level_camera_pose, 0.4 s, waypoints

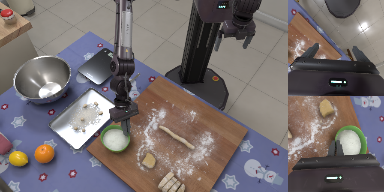R -69 944 473, 9 85 -51, -81 -24 -54, 4. L 360 723 751, 0 100 0, 99 0 11, 110. Camera 1019, 0 82 57, 100 0 0
R483736368509585449419476446004 L590681438500600500599500511110

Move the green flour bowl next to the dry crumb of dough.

R486732372510585448421475444004
